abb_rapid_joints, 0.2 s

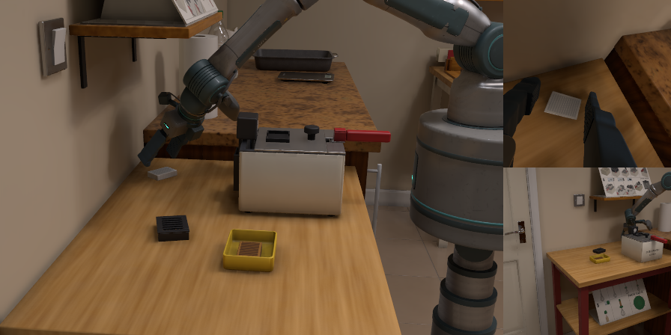R joints -36 60 75 122 -42 98, 711 318 55, 56 -29 -78, -35 -93 10, 72. Torso joints 229. Camera -32 1523 473, 38 -87 -31, -91 -41 2
MoveAbsJ [-35.8,59.8,74.8,122.2,-41.8,97.9], vmax, fine, tool0;
g_MoveTo 72.2;
Set_torso [229.3];

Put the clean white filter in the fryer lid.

MoveAbsJ [-36.1,61.7,73.8,121.3,-41.4,99.2], vmax, fine, tool0;
